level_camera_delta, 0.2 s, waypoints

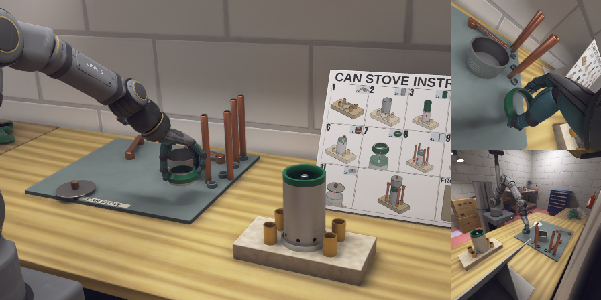R -120 495 1156, 0 100 1, 88 -1 47, 60, tips 13 2 104, 18 75 105, 3 75 105. Base. Camera 573, -2 36 93, 100 5 0

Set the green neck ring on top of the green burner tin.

R525471478500501500485t501517500i499490500m500494500
